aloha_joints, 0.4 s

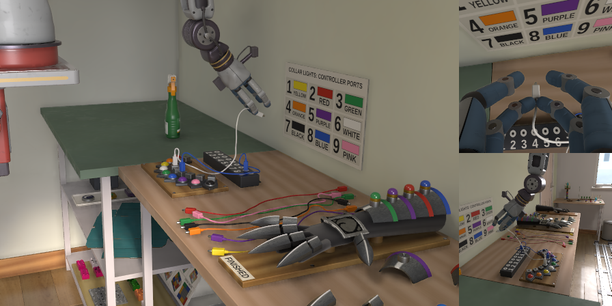R joints -21 56 115 21 -33 95, 748 176 180, 66 4 -75, -6 -99 -11, 26, tips 18 -21 147, 18 21 147, -18 8 145, -18 -8 145. Torso joints 599. Base. Camera 81 -1144 451, 39 88 -26, 92 -40 1
[-0.360, 0.975, 2.014, 0.366, -0.577, 1.654, 0.20, 0.018, -0.021, 0.147, 0.018, 0.021, 0.147, -0.018, 0.008, 0.145, -0.018, -0.008, 0.145, 0.599, 0.000, 0.000, 0.000]

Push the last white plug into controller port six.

[-0.316, 0.680, 2.100, 0.387, -0.092, 1.697, 0.21, 0.018, -0.021, 0.147, 0.018, 0.021, 0.147, -0.019, -0.001, 0.141, -0.018, 0.001, 0.141, 0.599, 0.000, 0.000, 0.000]
